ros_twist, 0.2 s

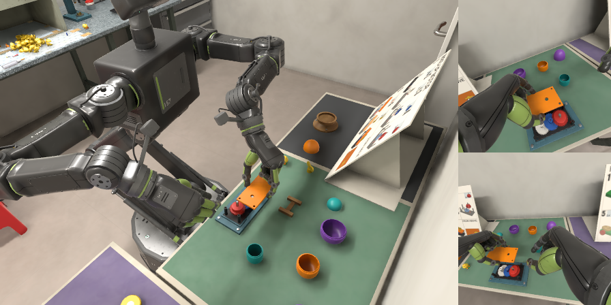R 441 -345 156, 21 66 -72, 94 -33 -2, 5, tips 15 32 124, 16 61 126, 6 43 74, -10 40 66, -22 39 59. L 494 -217 90, -5 -38 -92, -99 16 -1, 31, tips 15 -15 124, 15 -78 125, 7 -44 64, -10 -41 57, -21 -41 52. Camera 709 -695 683, -39 64 -67, 88 47 -6

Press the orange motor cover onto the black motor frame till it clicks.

right_twist: {linear: {x: -0.002, y: 0.000, z: 0.001}, angular: {x: 0.00, y: 0.00, z: 0.00}}
right_gripper: {position: 0.006}
right_thumb: {thumb_x: 0.000, thumb_y: 0.000, thumb_z: 0.000}
right_index: {index_x: 0.000, index_y: 0.000, index_z: 0.000}
right_middle: {middle_x: 0.000, middle_y: 0.000, middle_z: 0.000}
right_ring: {ring_x: 0.000, ring_y: 0.000, ring_z: 0.000}
right_little: {little_x: 0.000, little_y: 0.000, little_z: 0.000}
left_twist: {linear: {x: -0.118, y: -0.041, z: -0.050}, angular: {x: 0.00, y: 0.00, z: 0.00}}
left_gripper: {position: 0.017}
left_thumb: {thumb_x: 0.000, thumb_y: 0.000, thumb_z: 0.000}
left_index: {index_x: 0.000, index_y: 0.000, index_z: 0.000}
left_middle: {middle_x: 0.000, middle_y: -0.005, middle_z: 0.000}
left_ring: {ring_x: 0.003, ring_y: -0.007, ring_z: -0.006}
left_little: {little_x: 0.000, little_y: 0.000, little_z: 0.000}
